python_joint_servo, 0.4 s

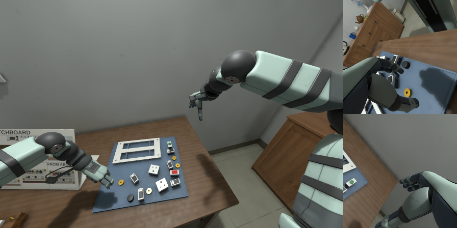R joints 153 40 57 99 71 -16 -33, 512 -232 1127, 0 0 -100, 100 0 0, 81, tips 13 -10 103, 18 89 104, 3 90 105, -11 90 102. L joints 111 47 65 94 66 -47 -157, 432 206 883, 1 2 -100, 48 87 2, 55, tips 13 -6 104, 20 -74 105, 5 -73 105, -8 -34 55. Torso joints 664. Base. Camera 139 -22 1413, 78 -21 -59, -26 -97 0
right.servo_j([2.663, 0.694, 0.998, 1.736, 1.243, -0.287, -0.579])
right.gripper.move(0.081)
right.move_thumb(0.013, -0.010, 0.103)
right.move_index(0.018, 0.089, 0.104)
right.move_middle(0.003, 0.090, 0.105)
right.move_ring(-0.011, 0.090, 0.102)
left.servo_j([1.933, 0.815, 1.138, 1.636, 1.153, -0.824, -2.732])
left.gripper.move(0.055)
left.move_thumb(0.013, -0.006, 0.104)
left.move_index(0.020, -0.074, 0.105)
left.move_middle(0.005, -0.073, 0.105)
left.move_ring(-0.008, -0.034, 0.055)
torso.move(0.664)
base.move(0.000, 0.000, 0.000)

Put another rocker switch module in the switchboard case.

right.servo_j([2.665, 0.694, 0.999, 1.739, 1.244, -0.288, -0.578])
left.servo_j([2.004, 0.288, 0.844, 1.407, 0.880, -1.140, -2.908])
left.move_middle(0.005, -0.074, 0.105)
left.move_ring(-0.008, -0.034, 0.056)
